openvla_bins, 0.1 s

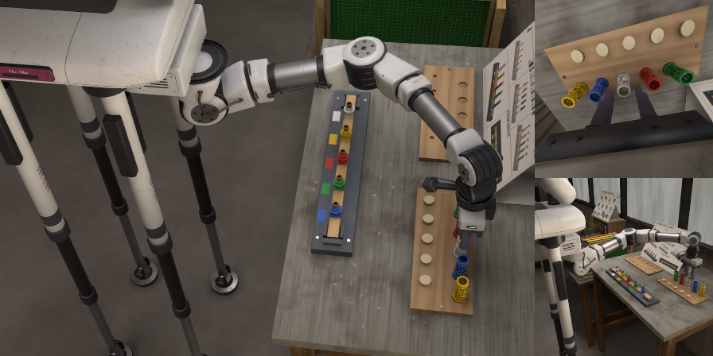R 404 116 1645, 7 62 78, 15 -78 60, 36. Base. Camera 2352, -7 -62 -78

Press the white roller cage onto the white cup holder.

129 131 132 128 128 128 84 128 128 128
